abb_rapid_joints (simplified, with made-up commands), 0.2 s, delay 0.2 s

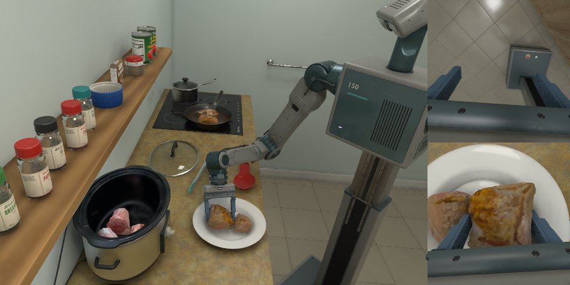R joints 1 24 106 53 -83 -48, 513 -268 37, 31 50 -81, 84 -54 -2, 82. L joints -25 143 123 125 -42 29, 448 380 320, 0 0 -100, 0 -100 0, 110. Torso joints 910. Camera 1176 352 873, -60 -62 -50, -74 67 6
T_ROB_R: MoveAbsJ [1.4,23.7,105.6,52.6,-82.5,-48.4], v10, fine, tool0;
T_ROB_R: g_MoveTo 82.4;
T_ROB_L: MoveAbsJ [-24.6,142.9,123.1,124.9,-41.9,29.5], v10, fine, tool0;
T_ROB_L: g_MoveTo 110.0;
Set_torso [910.1];

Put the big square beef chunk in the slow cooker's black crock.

T_ROB_R: MoveAbsJ [1.1,23.4,105.2,51.5,-81.1,-49.8], v30, fine, tool0;
T_ROB_R: g_MoveTo 78.2;
T_ROB_L: MoveAbsJ [-24.9,143.5,122.8,125.6,-41.7,29.0], v20, fine, tool0;
